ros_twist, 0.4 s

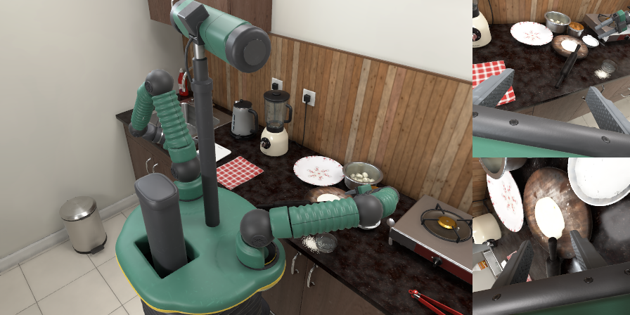R 658 -137 1012, 26 68 -68, -24 -64 -73, 57. L 223 389 1208, 77 -41 -49, -47 -88 0, 110. Base. Camera -427 -726 2016, 51 65 -56, 78 -63 -2

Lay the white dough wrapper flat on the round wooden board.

right_twist: {linear: {x: -0.012, y: -0.035, z: 0.145}, angular: {x: 0.00, y: 0.00, z: 0.00}}
right_gripper: {position: 0.060}
left_twist: {linear: {x: 0.000, y: 0.000, z: 0.000}, angular: {x: 0.00, y: 0.00, z: 0.00}}
left_gripper: {position: 0.110}
cmd_vel: {linear: {x: 0.000, y: 0.000}, angular: {z: 0.000}}
